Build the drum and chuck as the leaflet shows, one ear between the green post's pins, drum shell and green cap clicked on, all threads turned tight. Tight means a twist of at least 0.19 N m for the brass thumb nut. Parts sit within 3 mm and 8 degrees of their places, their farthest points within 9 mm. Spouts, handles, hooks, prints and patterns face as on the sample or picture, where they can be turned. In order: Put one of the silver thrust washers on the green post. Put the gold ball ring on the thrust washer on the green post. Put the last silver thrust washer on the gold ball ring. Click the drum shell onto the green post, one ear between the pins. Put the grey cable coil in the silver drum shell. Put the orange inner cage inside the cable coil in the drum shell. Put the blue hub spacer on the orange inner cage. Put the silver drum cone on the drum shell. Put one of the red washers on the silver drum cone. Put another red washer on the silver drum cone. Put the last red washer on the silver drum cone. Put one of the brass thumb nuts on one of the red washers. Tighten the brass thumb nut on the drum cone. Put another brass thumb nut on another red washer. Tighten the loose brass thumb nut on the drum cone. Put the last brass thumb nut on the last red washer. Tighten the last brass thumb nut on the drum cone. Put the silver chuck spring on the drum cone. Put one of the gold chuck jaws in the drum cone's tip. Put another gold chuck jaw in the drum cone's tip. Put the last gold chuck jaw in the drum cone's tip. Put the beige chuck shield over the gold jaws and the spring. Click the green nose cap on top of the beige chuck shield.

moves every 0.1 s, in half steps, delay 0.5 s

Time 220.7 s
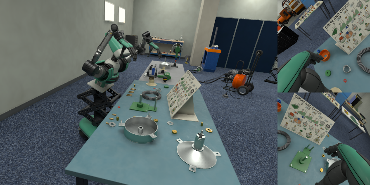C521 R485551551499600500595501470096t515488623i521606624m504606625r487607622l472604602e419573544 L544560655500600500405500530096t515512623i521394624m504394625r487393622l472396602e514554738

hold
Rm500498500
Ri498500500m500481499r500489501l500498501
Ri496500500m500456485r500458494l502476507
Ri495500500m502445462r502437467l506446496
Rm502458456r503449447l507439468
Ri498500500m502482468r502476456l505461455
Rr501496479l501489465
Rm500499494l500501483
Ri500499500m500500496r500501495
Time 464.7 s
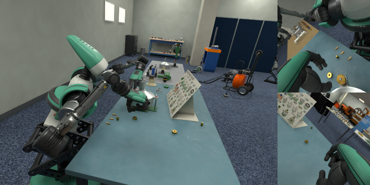C521 R507589420512598514596485523015t517526606i517568607m507543574r490540566l479539559e425604375 L499597516500600499540501592040t515481625i524425625m506426625r490460566l478461559e464584595

L506572484499464497500e491512520
L502574489500464500500e491514520
L500568493500466500500e489510519
L498568496500472500500e492512516
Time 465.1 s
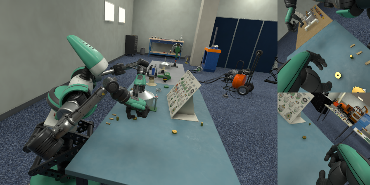C521 R507595414512598513597485521015t517526606i517568607m507543574r490540566l479539559e420606376 L506603502499600501511499599040t515481625i524425625m506426625r490460566l478461559e467583590

L498560499499482497500e494512513
L498548499500490500500
L498530499500496500500
L498514499
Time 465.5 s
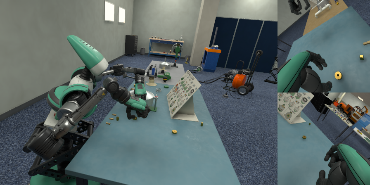C521 R507595414512598513597485521015t517526606i517568607m507543574r490540566l479539559e421606376 L508618498500600500483500599040t515481625i524425625m506426625r490460566l478461559e465585594

hold
hold
hold
L499506494
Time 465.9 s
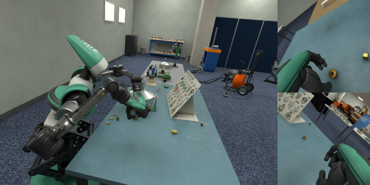C521 R507595414512598513597485521015t517526606i517568607m507543574r490540566l479539559e420606376 L507631497500600500469500595040t515481625i524425625m506426625r490460566l478461559e464588596

L498514489
L496526488
L496534488498502499500
L496530492
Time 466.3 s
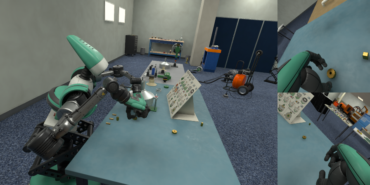C521 R507595414512598513597485521015t517526606i517568607m507543574r490540566l479539559e420606376 L507633497500600500468500595040t515481625i524425625m506426625r490460566l478461559e464589596

L498520499t500496500i500502500m500502500
L500508500t500494500i500504500m500504500
L500502500i500504500m500504500
Lt500495500i500504500m500504500
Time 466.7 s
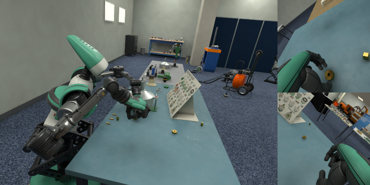C521 R507595414512598513597485521015t517526606i517568607m507543574r490540566l479539559e420606376 L507637495500600500468500595040t515481625i524425625m506426625r490460566l478461559e465590595

L500500500t500495500i500504500m500504500
Li500504500m500504500
Lt499495499i500504500m500504500
Lt499500500i500504500m500499500
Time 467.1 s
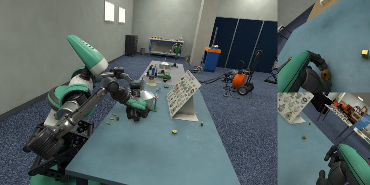C521 R507595414512598513597485521015t517526606i517568607m507543574r490540566l479539559e420606376 L507641494500600500469500595036t515478625i524427625m506428625r490460566l478461559e466593595

Lt500498499i499500500m500501500
Lt501492498i499502499m500503499r500500499l501500499
Lt502488497i499503499m500505498r500500497l501500497
L498498499t501490498m500504499
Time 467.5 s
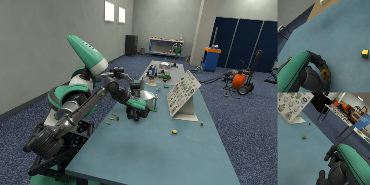C521 R507595414512598513597485521015t517526606i517568607m507543574r490540566l479539559e420606376 L507641494500600500469501595025t516473625i524432625m506433625r490460566l478461559e466593595

L498484499i500504499m500505499r500500497l501500497
L498464499r500500497l501499497e498478499
L500438500500496500500m500505498
L500418500502490501500r500500497l500500498
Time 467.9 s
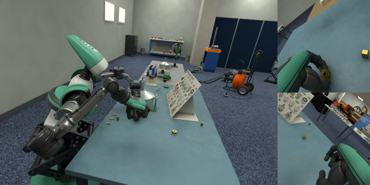C521 R507595414512598513597485521015t517526606i517568607m507543574r490540566l479539559e420606376 L507641494500600500469501595024t515472624i523433625m506433625r490460565l479461559e466593595

L498404499500482500500r500499497l500500498
L498400499501474498500e488440497
L500400500500468500500e485430490
L500404500500464500500t500489497i499505499m500505498r500499498l500499499
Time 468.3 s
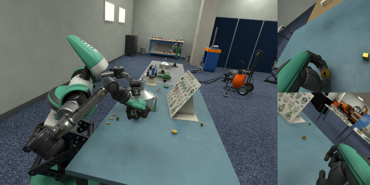C521 R507595414512598513597485521015t517526606i517568607m507543574r490540566l479539559e420606376 L507638494500600499469501595023t516471624i524433625m506433626r490460562l479461555e465591595

L500404500500462500500t501487497i499506499m500506498
L498406499500464500500l500499499
L500406500500464500500t501486496i499507498m499507497r500499499l500499499e478438478
L499408504502464501500
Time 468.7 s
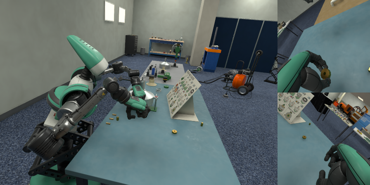C521 R507595414512598513597485521015t517526606i517568607m507543574r490540566l479539559e421606376 L506616494500600500454500589023t516471624i524433625m506433625r490459558l479460553e464581594

L498408513502464501500r499499499
L499412526501464498500
L500422546501464498500
L499436562500464500500e462468513
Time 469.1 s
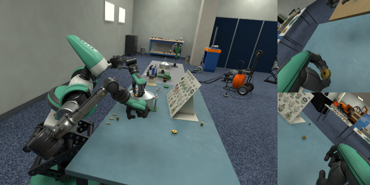C521 R507595414512598513597485521015t517526606i517568607m507543574r490540566l479539559e420606376 L506598494500600499435501576022t516471624i524433625m507433625r490459557l478459552e460567591

L499454577500464500500e462480528
L501470585500464500500e477502535
L502484590502464501500e480512540
L501496592502464501500e472510542
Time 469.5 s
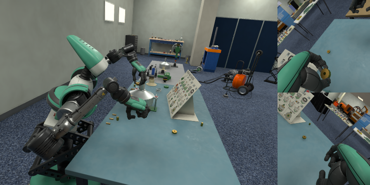C521 R507595414512598513597485521015t517526606i517568607m507543574r490540566l479539559e420606376 L506576498500600500415500552022t516471624i524434625m506434625r490458556l478458551e455556587

L501500592503464499500e465506541
L500500594503464499500
L498498593500464500500
L499500591500464500500
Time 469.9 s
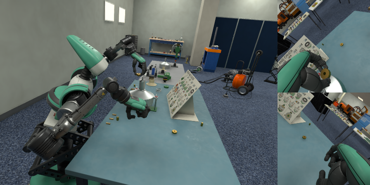C521 R507595414512598513597485521015t517526606i517568607m507543574r490540566l479539559e420606376 L506568512500600499405501531022t516471624i524434625m506434625r490458556l478458551e448552592

L501504592502464501500e468508529
L502508590502464501500e469508528
L500518587502464501500e471514529
L499532584502464501500
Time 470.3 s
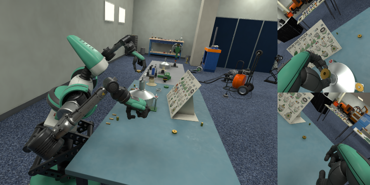C521 R507595414512598513597485521015t517526606i517568607m507543574r490540566l479539559e421606376 L507567535500600500400500500022t516471624i524434625m506434625r490458556l478458551e442554601

L500550572502464501500
L500566558500464500500
L499582538500468500500
L498590521502474501500t500487496m500506498r500499500e493524517
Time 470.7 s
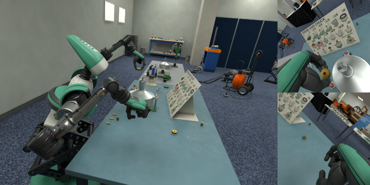C521 R507595414512598513597485521015t517526606i517568607m507543574r490540566l479539559e420606376 L507568552500600500403500477022t516471624i524434625m506434625r490458556l478458551e435557608

L499586509502482501500
L499570502
L498550499500496500500
L498532499
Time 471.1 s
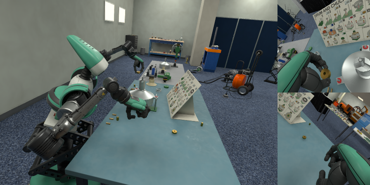C521 R507595414512598513597485521015t517526606i517568607m507543574r490540566l479539559e420606376 L507578568500600500413500451022t516471624i524434625m506434625r490458556l478458551e430563615

L498514499
hold
L498498499
hold
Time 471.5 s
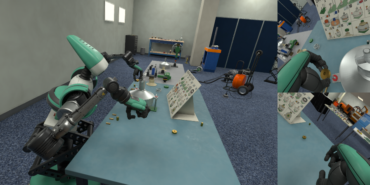C521 R507595414512598513597485521015t517526606i517568607m507543574r490540566l479539559e420606376 L507598571500600500420500440022t515471624i524434625m506434625r490457556l478458551e430568618

L500502500
L499510504499500497500
L500520507497500493500
L498524506
L499522502
L500512500
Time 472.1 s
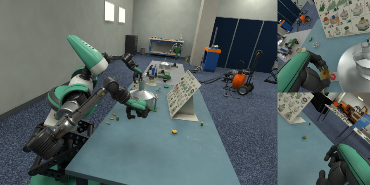C521 R507595414512598513597485521015t517526606i517568607m507543574r490540566l479539559e420606376 L507601571500600500421500439022t515471624i524434625m506434625r490457556l478458551e430570619

hold
hold
L499504502
L499510502
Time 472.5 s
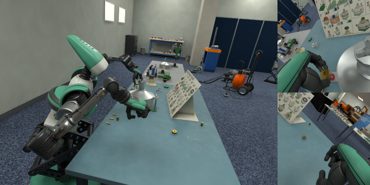C521 R507595414512598513597485521015t517526606i517568607m507543574r490540566l479539559e420606376 L507605572503600499421501439022t515471624i524434625m506434625r490457556l478458551e428572620

L500512500
L500508500
L500504500
hold
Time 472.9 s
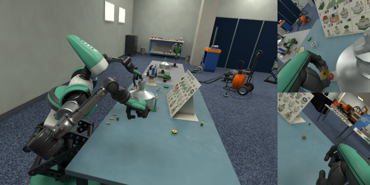C521 R507595414512598513597485521015t517526606i517568607m507543574r490540566l479539559e420606376 L507606572503600499421502439022t515471624i524434625m506434625r490457556l478458551e428573621

hold
hold
L498504499e496494499
L498510499
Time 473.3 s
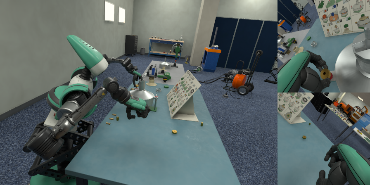C521 R507595414512598513597485521015t517526606i517568607m507543574r490540566l479539559e420606376 L507608572503600499421501439022t515471624i524434625m506434625r490457556l478458551e428574621

L500512500
L500510500t500490498i499505499m500505499
L500506500t500497500i500502500m500502500
Lt500501500i500499500m500499500
Lt500501500
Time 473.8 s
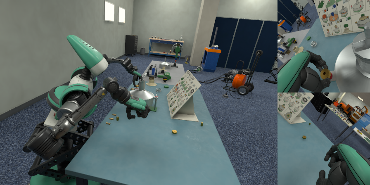C521 R507595414512598513597485521015t517526606i517568607m507543574r490540566l479539559e420606376 L507609572503600499421501439022t515471624i524434625m506434625r490457556l478458551e428573621

Lt500501500i500498500m500498500
Lt500502500i500497500m500498500
Lm500498500
Li500499500m500499500
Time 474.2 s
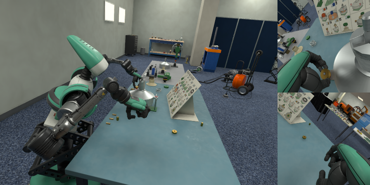C521 R507595414512598513597485521015t517526606i517568607m507543574r490540566l479539559e421606376 L507611572503600499421502439022t515471624i524434625m506433625r490457556l478458551e428574621

Lt500502500r500502503l500502504
Lr500503504l500501503
Lt500503500i500498500m501498500r500502506l501502506
hold
Lt501502500i500498500l500500503
Lm500499500r500500502l500500502
Lr500500502
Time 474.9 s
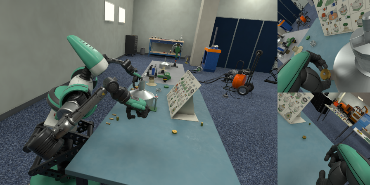C521 R507595414512598513597485521015t517526606i517568607m507543574r490540566l479539559e421606376 L507611572503600499421502439029t515475625i524430625m506430625r490457557l478459552e428574621

Lr500500502
Lr500500502l501500501
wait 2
L491498496502500501500
L488498489504500505500
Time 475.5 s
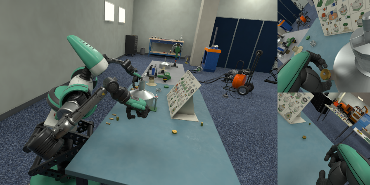C521 R507595414512598513597485521015t517526606i517568607m507543574r490540566l479539559e421606376 L507611572503600499421502439035t515478625i524428625m506428625r490460564l478461558e428574621

L498498477
L508500467
L506500463m500504499
R498500499 L496500466m500507499
L485500476m500509498
L476500486m499511498
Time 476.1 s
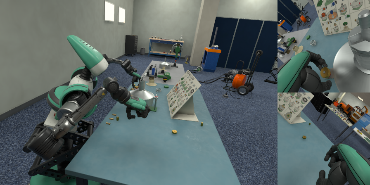C521 R507595414512598513597485521015t517526606i517568607m507543574r490540566l479539559e421606376 L506611572502600500421501439035t515478625i524428625m506428625r490460566l479461559e428573621

L468500500m499510498
L464500514m498509498
L463500530m498508498
L467502543m498501500e456512523
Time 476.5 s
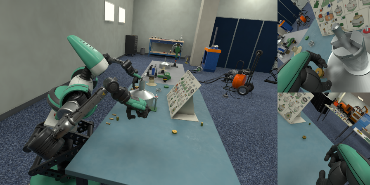C521 R507595414512598513597485521015t517526606i517568607m507543574r490540566l479539559e421606376 L507611565501600501421501439038t515478625i524428625m507422626r490460566l479461559e434571617

L481504543m498496501
L490504539m499496502
L504504534i500492502m500495502
L515504527499500502500i500491502m501496501
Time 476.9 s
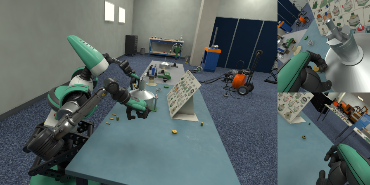C521 R507595413512598513597485521015t517526606i517568607m507543574r490540566l479539559e420606376 L502611562501600501420501440032t515478625i524428625m508433624r490460566l479461559e432571618

L524504514i501490502m501497500
L531502501i501490501
L533500486
L534500475i502497500
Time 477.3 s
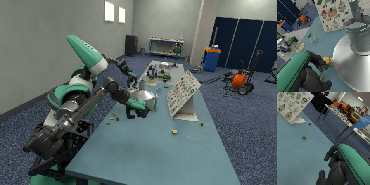C521 R507595414512598513597485521015t517526606i517568607m507543574r490540566l479539559e420606376 L496611571501600501420501439029t515478625i523434624m505433624r490460566l479461559e423574623

L528500466i502502500
L520498463i501504500
L508498462i500505500
L496498466m500507499e517486485
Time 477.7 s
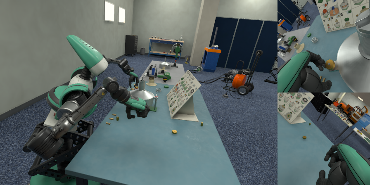C521 R507595414512598513597485521015t517526606i517568607m507543574r490540566l479539559e420606376 L500612574500600500421500439035t515478625i522428626m506429625r490460566l479461559e424575623

L485500476i499503500m500508499e503486492
L475500488m499509499
L467500502m499508498
L464502514m498507498
